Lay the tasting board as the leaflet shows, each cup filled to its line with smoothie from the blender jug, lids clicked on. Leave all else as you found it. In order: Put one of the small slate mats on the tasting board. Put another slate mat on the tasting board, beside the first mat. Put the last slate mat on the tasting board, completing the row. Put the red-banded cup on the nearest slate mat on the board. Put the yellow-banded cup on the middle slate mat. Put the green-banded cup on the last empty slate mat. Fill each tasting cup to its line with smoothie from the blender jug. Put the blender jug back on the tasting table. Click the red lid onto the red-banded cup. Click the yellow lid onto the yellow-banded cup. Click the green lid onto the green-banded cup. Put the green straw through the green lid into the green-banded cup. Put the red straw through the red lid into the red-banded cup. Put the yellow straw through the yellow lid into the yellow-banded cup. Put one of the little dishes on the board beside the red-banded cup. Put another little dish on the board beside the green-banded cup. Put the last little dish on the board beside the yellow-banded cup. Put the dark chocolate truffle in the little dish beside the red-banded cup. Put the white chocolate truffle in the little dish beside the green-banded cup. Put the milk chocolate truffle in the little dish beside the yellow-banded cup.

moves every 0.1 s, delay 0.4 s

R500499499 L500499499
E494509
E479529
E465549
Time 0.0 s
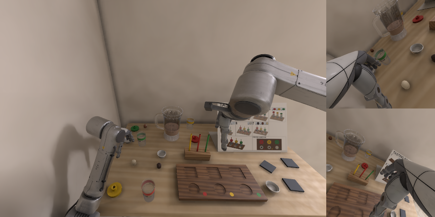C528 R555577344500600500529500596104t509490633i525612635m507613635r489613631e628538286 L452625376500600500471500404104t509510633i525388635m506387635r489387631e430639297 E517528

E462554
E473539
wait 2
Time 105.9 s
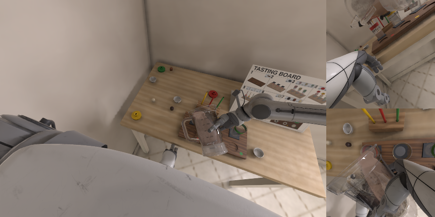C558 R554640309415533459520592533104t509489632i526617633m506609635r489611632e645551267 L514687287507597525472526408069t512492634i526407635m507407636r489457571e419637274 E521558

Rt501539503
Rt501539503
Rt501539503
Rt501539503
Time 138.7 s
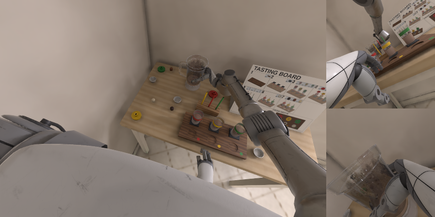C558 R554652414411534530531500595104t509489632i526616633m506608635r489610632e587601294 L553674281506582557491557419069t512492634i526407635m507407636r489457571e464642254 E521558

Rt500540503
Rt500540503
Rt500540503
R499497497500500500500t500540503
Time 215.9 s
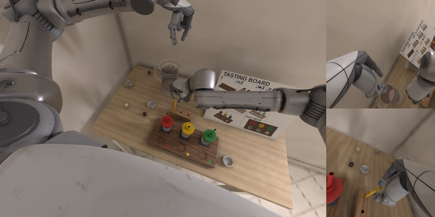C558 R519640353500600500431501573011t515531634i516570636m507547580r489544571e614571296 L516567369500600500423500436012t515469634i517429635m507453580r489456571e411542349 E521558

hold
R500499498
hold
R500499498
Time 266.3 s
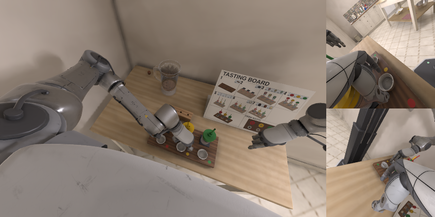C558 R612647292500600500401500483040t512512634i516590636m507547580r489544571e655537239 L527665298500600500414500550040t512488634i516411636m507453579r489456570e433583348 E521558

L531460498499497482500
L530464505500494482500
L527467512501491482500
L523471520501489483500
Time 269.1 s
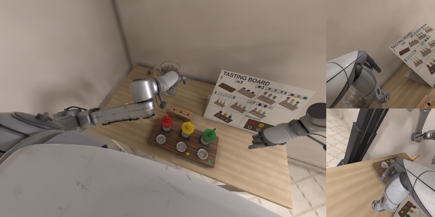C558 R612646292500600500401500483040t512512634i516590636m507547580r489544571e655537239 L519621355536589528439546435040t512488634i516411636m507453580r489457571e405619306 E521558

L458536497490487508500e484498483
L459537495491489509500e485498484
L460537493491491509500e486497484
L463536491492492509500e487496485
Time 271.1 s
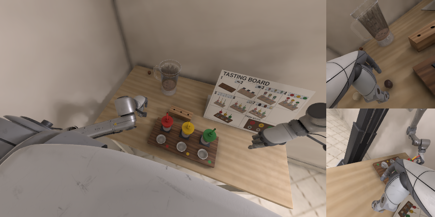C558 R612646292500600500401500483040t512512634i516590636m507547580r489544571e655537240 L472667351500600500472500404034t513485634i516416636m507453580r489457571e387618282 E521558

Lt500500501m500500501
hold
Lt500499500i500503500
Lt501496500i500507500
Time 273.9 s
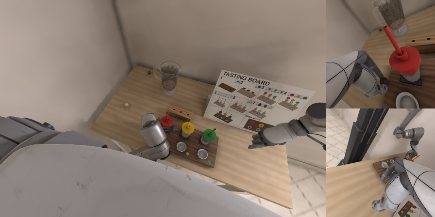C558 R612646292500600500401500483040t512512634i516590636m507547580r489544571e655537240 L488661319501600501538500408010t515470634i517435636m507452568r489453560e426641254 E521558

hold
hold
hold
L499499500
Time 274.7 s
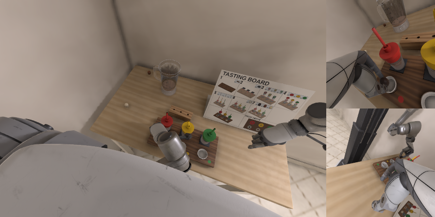C558 R612646293500600500401500483040t512512634i516590636m507547580r489544571e654537240 L498660308500600500550500414010t515470634i517435636m507452568r489453560e442642243 E521558

hold
hold
hold
L498507501
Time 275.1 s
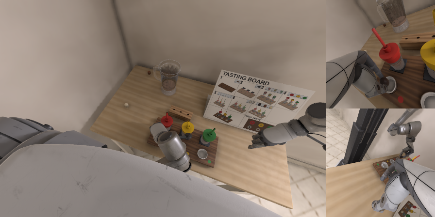C558 R612646293500600500401500483040t512512634i516590636m507547580r489544571e654537240 L499659308500600500550500414010t515470634i517435636m507452568r489453560e442642243 E521558

L498515502
L497518502
L498515501
L498509499
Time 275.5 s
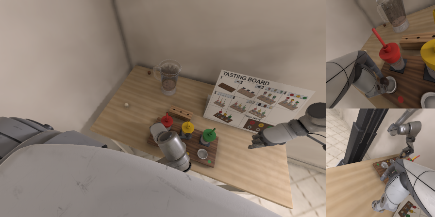C558 R612646293500600500401500483040t512512634i516590636m507547580r489544571e654537240 L499659308500600500550500414010t515470634i517435636m507452568r489453560e442642243 E521558

hold
hold
hold
hold
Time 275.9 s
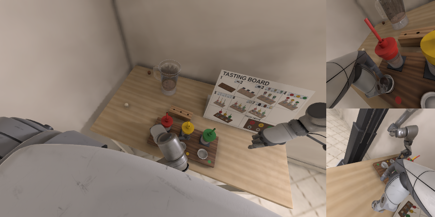C558 R612646293500600500401500483040t512512634i516590636m507547580r489544571e654537240 L498666309500600500550500414010t515470634i517435636m507452568r489453560e440641242 E521558

hold
hold
hold
hold
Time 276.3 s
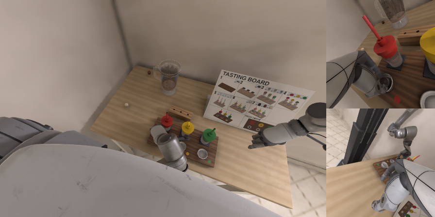C558 R612646293500600500401500483040t512512634i516590636m507547580r489544571e654537240 L498667309500600500550500414010t515470634i517435636m507452568r489453560e440641241 E521558

hold
Lt501494499i501506499
L498498500t500501500i500501500
L498497499i500499500
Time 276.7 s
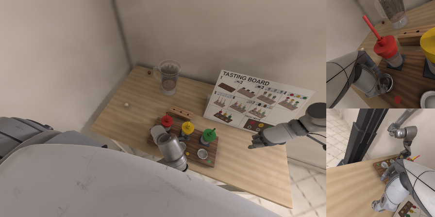C558 R612646293500600500401500483040t512512634i516590636m507547580r489544571e654537240 L498667309500600500550500414010t515470634i517435636m507452568r489453560e440641241 E521558

L499497499
Lt500500499
L499497500t500501500i500499500
L499489500t499505500i499495499m500500501r500500501
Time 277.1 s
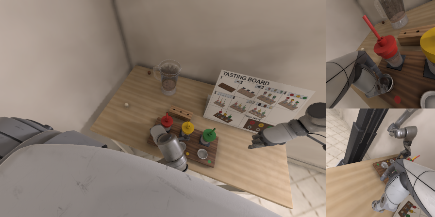C558 R612646293500600500401500483040t512512634i516590636m507547580r489544571e654537240 L498667309500600500550500414011t515471635i517434636m507452568r489453560e440641241 E521558

L497479501t499507500i500490499m500500502r500502505e506501508
L490474509t499508500i500489500m500501508r500501505e502502514
L480475519500501500500t499504500m500500506r500501506e497502519
L470484529500502500500t500501500m499500507r500501505e486502521
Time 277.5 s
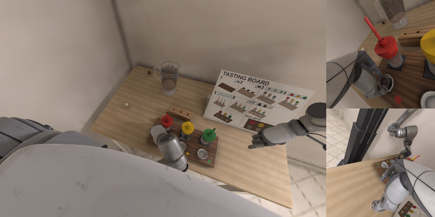C558 R612646293500600500401500483040t512512634i516590636m507547580r489544571e654537240 L498666309500600500550500414014t515472634i517433636m507452568r489453560e440641241 E521558

L463494536500502500500t500498500m499500505r500502505e477500522
L459501539500502500500m500501504e471498521
L459504540500502500500m500500502r500501502e471496518
L460505540501502500500m500500501e481497509
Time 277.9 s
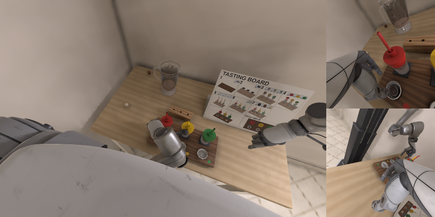C558 R611647293500600500401500483040t512512634i516590636m507547580r489544571e654537240 L494657313500600500550500413027t514480634i516421636m507453574r489454566e440642246 E521558

L460505539501502500500e483496507
L460505538501503501500e477495513
L459505540502503501500e472492518
L459505540502502500500e472491519
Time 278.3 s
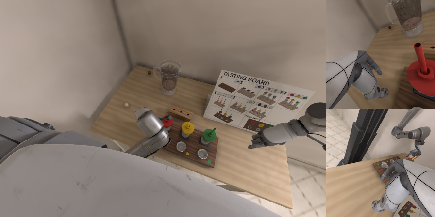C558 R612646293500600500401500483040t512512634i516590636m507547580r489544571e655537240 L478656328500600499547499412025t514478634i517420636m507453579r489457571e429641254 E521558

L459505540501502500500e474490520
L461505537501502500500e476490519
L464505535e479490518
L471504528501501500500
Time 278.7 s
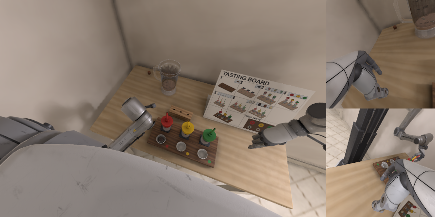C558 R612646293500600500401500483040t512512634i516590636m507547580r489544571e654537240 L461658345500600499543499410025t514478634i517420636m507453580r489457571e420639259 E521558

L478503520
L488501510
L496500503
hold
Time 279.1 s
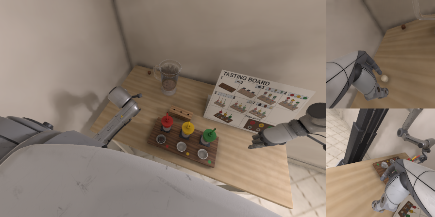C558 R612646292500600500401500483040t512512634i516590636m507547580r489544571e655537240 L446660361500600499541499409025t514478634i517420636m507453580r489457571e410635267 E521558

hold
L499500499
hold
L499505499
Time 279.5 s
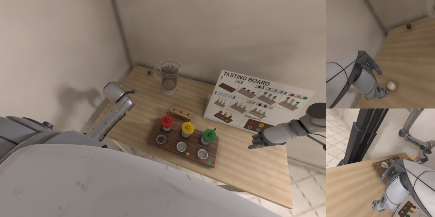C558 R612646292500600500401500483040t512512634i516590636m507547580r489544571e655537240 L440661367500600500540500408025t514478634i517420636m507453580r489457571e407633270 E521558

L500513498
L500519497
L500521498
L500520499
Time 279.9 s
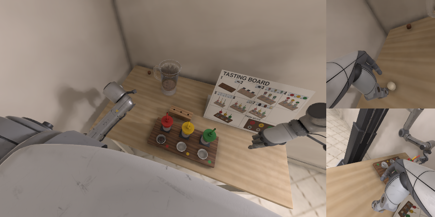C558 R612646292500600500401500483040t512512634i516590636m507547580r489544571e655537240 L440661367500600500540500408025t514478634i517420636m507453580r489457571e407633270 E521558

L499517499
L499512499
hold
hold
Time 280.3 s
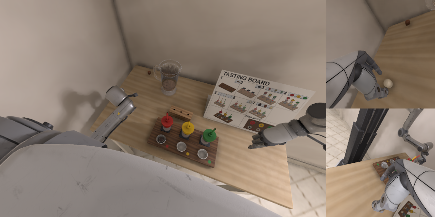C558 R612646292500600500401500483040t512512634i516590636m507547580r489544571e655537240 L440669367500600500540500408025t514478634i517420636m507453580r489457571e408634267 E521558

hold
hold
Lt501498500i500503500
Lt501494500i500506500
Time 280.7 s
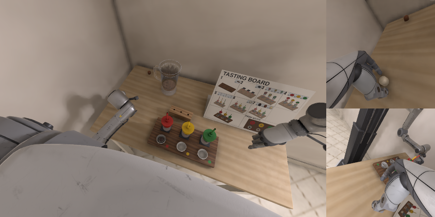C558 R612646292500600500401500483040t512512634i516590636m507547580r489544571e655537240 L440674367500600500540500408025t514478634i517420636m507453580r489457571e409635266 E521558

Lt502491500i500509500
Lt502490500i500510500
Lt502490500i500506500
Lt500497500i500507500
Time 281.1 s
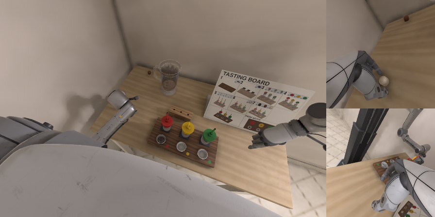C558 R612646292500600500401500483040t512512634i516590636m507547580r489544571e655537240 L440674367500600500540500408025t514478634i517421636m507453580r489457571e409635266 E521558

Lt500499499i500506498
Lt500495498i501510497m500500498r500500498
Lt501488496i502512496m500500496r500500497
Lt501487496i502510497r500500497
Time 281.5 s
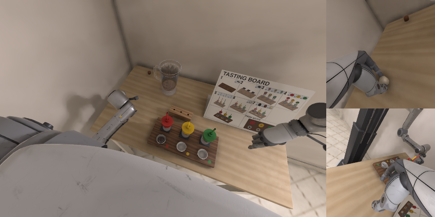C558 R612646292500600500401500483040t512512634i516590636m507547580r489544571e655537240 L440674367500600500540500408010t516468635i517430636m507453580r489457571e409635266 E521558

L499498499t501487497i502511497m500500497r500500497
L499488498500501500500t501488497m500500497r500500497e495497504
L499475497500502500500t501488497m500500497r500500497e491495506
L502464495500506500500t501488497m500500497r500499497e489494508
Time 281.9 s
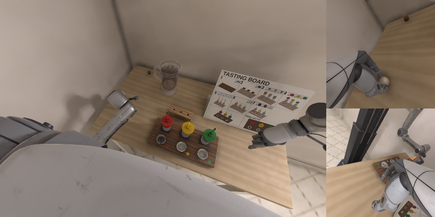C558 R612646292500600500401500483040t512512634i516590636m507547580r489544571e655537240 L440674367500600500540500408009t515469634i517433635m507453578r489457569e409635266 E521558

L508461495500510500500t501488497m500500497r500499497e489493511
L523470503500512500500t501488497m500500497r500499497e497496521
L537484513500513500500t501488497m500500497
L546497518499515500500t501488497m500499497r500499498
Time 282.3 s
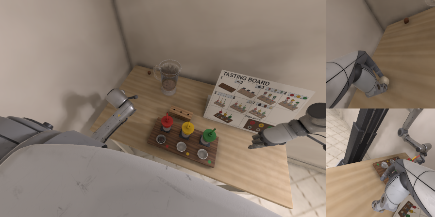C558 R612646292500600500401500483040t512512634i516590636m507547580r489544571e655537240 L440669366500600500539500408009t516468634i517433636m507453574r489457565e407633266 E521558

L549502517499516500500t501488497
L552499508500517499500t501488497r500498499
L552492498501517499500t501488497
L550485487500517499500t501488497e514500518
